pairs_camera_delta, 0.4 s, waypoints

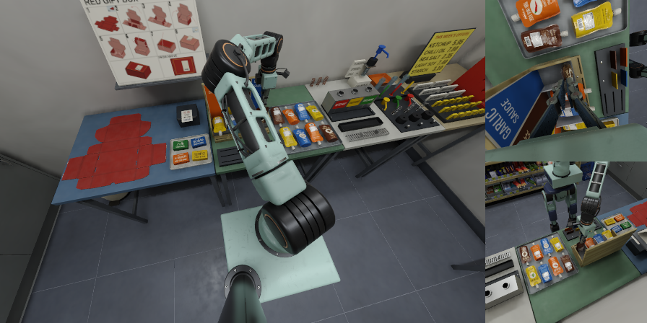R 108 -299 845, 0 51 86, 21 84 -49, 5. Base. Camera 758, 0 -50 -87

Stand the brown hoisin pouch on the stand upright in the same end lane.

position x=+0 y=+0 z=+0 rotation rx=+0.6 ry=-0.2 rz=-0.1 grip=+28
